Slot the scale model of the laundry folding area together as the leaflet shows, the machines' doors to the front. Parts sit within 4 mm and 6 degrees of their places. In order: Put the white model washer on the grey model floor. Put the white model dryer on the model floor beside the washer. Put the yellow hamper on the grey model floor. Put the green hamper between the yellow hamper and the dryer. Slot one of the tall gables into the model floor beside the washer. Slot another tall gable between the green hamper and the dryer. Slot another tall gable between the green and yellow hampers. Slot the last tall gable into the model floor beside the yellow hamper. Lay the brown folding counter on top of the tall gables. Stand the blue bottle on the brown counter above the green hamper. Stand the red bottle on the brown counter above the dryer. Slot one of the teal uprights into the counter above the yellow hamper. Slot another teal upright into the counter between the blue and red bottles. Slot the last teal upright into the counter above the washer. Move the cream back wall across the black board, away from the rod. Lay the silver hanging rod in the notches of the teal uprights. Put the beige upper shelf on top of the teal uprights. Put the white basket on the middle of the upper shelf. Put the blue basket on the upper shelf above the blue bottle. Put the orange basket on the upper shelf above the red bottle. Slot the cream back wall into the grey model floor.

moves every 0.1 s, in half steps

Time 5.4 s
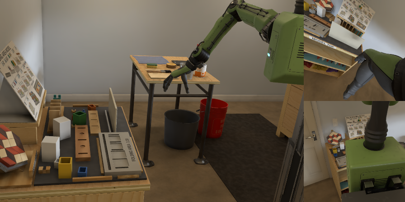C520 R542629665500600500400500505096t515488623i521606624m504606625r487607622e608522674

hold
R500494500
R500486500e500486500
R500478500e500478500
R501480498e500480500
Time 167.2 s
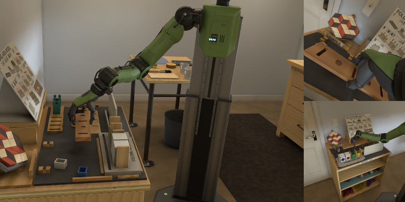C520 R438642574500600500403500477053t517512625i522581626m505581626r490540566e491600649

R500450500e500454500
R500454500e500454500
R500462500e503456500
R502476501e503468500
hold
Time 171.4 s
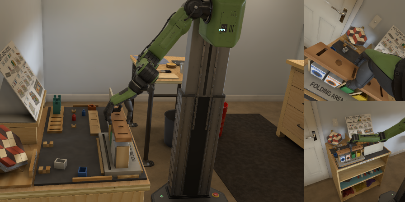C520 R478631556498600500403498477053t517512625i522581626m505581626r490540566e502589636

hold
hold
R503500500
R503502500
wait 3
R503502500
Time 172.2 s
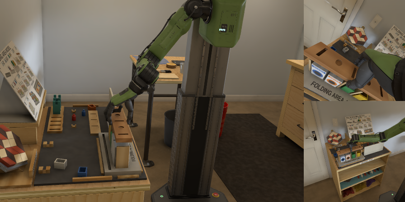C520 R478632555498600500403498476053t517512625i522581626m505581626r490540566e502589636

R503512500e500514500
R500522500e500526500
R500524500e500526500
hold
hold
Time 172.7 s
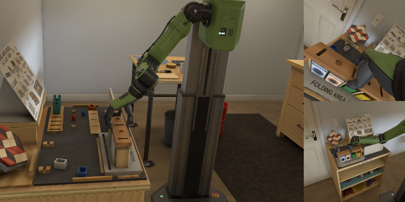C520 R478636555498600500403499476053t517512625i522581626m505581626r490540566e502593636

hold
hold
hold
hold
R500506500e500508500
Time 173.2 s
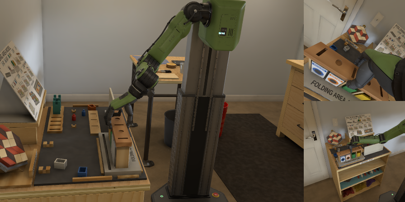C520 R478636555498600500403499476053t517512625i522581626m505581626r490540566e502593636

R503514500e500516500
R503514500e500516500
hold
R500500500
R500500500500500500500
hold
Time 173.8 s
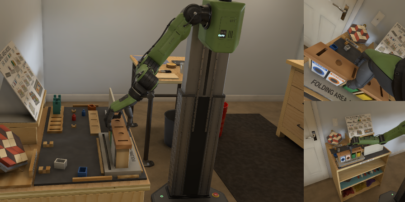C520 R478638555498600500403498476053t517512625i522581626m505581626r490540566e502596636

hold
Rt499501500i500500499m500500499
Rt499500500i500499500m500499500
R502500501t500499500i500501500m500501500
Rt500498500i500502500m500502500
Rt500497500i500504500m500504500
Rt500494500i500506500m500507500
Rt499494500i501505500m501507500
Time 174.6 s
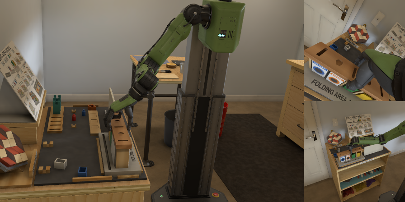C520 R478638555498600500403499476063t517508625i522586626m504586626r490540566e502596636

hold
Rt499498500i502501500m501501500
hold
R500500500i501501500m501499500
Rm501500499
hold
R500494500
R500482500500500503500
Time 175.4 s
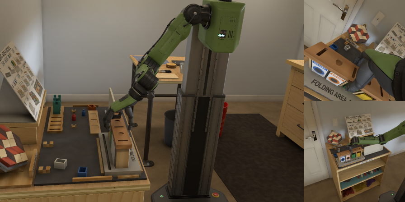C520 R478638555498600500403498476071t516503625i524590626m507590625r490540566e502596636

R502472501
R502474501
R500482500
hold
R500498500500500500500
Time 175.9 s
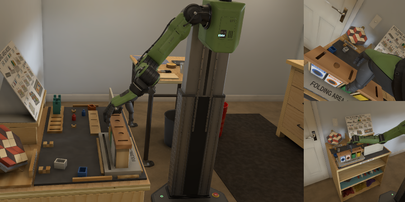C520 R478633556497600500403497477071t516503625i524590626m507590625r490540566e501595636

hold
hold
R499468502499500504500t499505499i500496499m500493500
R492442501498498509500t499511499i500490499m500488500
R472452500495488516500t500511500i500489500m500488500
R451486504491478521500t500512500i500488500m500489500
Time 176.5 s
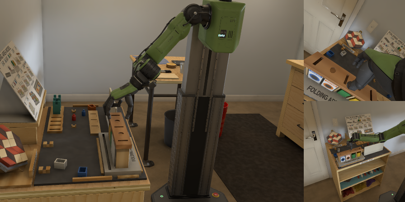C520 R476625555491600498404491474052t515513624i524581625m507579625r490540566e497592637

R438510507491470524500t500504500i500498500m500498500
R436518510491468524500t501516497i499492499m499493498r500500498
R438520510491468521500t500502500i500497500m500497500r500499500
R440520511492468519500i500499500m500499500r500500501
R439518512493466518500t501512498i500493499m500493499r500500499
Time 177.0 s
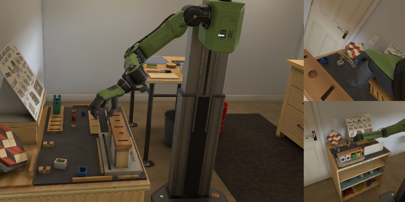C520 R459629557474596486418471450035t515522624i524572625m506572625r490540566e485585651

R438518517495464516500t500499500i500501500m500501500r500501500
R438520520499462514500t500508498i500495499m500496499r500500499
R440522524501462511500t499492502i500503501m500504502r500500501
R442522528505462507500m500502501
R444520532506460502500
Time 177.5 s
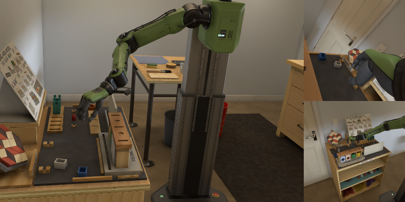C520 R443634562470592476443463427033t515524624i524571625m506571625r490540566e474571660

R446518539508460499500t500498500
R448518545511462499500
R452520554514464496500
R456518562515464494500
R460516573515464491500
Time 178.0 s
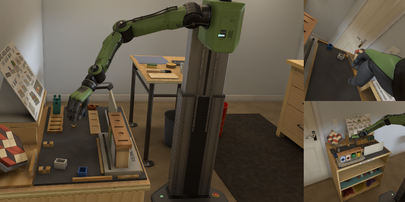C520 R431639573479595476467470410035t515522624i523572626m506572625r490540566e469558662

R466516583516464490500
R472516596517466488500
R476512604517468488500
R482510609516470490500
R489508609516474490500
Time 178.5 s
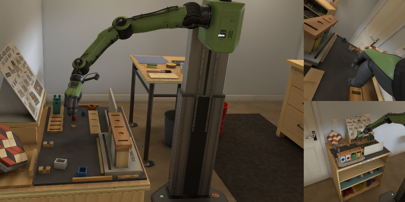C520 R423643599494599487497487401035t515522624i523572626m506572625r490540566e468555665

R495508611513476490500
R498506611512478492500
R504506611512480492500
R506504610509480492500
R509502610508482493500
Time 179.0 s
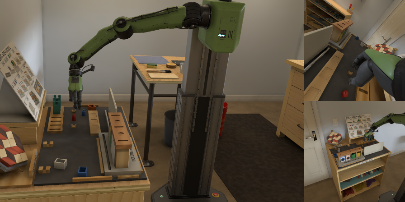C520 R422645628503600497516496401035t515522624i523572626m506572625r490540566e468556672

R511506611508484493500
R511520601506488499500
R511536586502494504500
R510540552501500508500
R507534521501504508500
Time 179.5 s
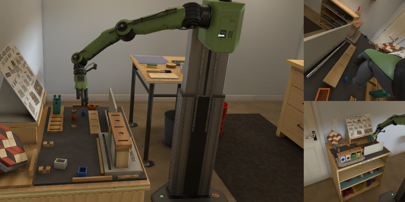C520 R424651651503600500524500403035t515522624i523572626m506572625r490540566e470560681

R503520500
hold
R501500498499500502500
hold
hold
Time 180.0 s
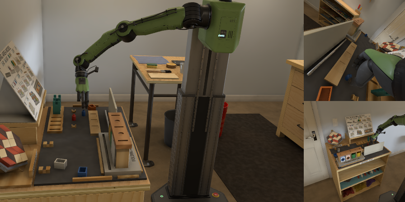C520 R425654651500600500523500403035t515522624i523572626m506572625r490540566e471561682

R500498500
hold
R498500499
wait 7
R500504500
R501516498e500516500
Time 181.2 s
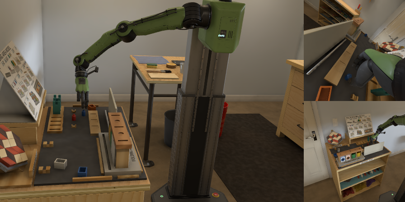C520 R424654651500600500523500403035t515522624i523572626m506572625r490540566e471562682

R501534498e500532500
R500546500e500544500
R497544500e500546500
R497532500e500534500
Re500514500
